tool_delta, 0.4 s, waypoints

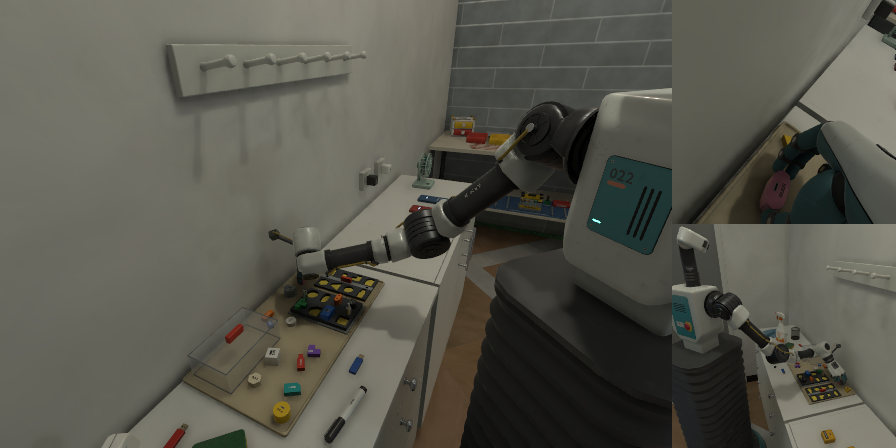R -125 633 911, -25 97 7, 27 0 96, 36, tips 15 19 125, 24 69 125, 6 70 125, -10 40 66, -21 39 60. Base. Camera 1487, -1 45 89, 100 3 0

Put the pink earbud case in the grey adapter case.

R496494489500500501484t502516497i499492499m500495498r500500495l501501496 B500500500
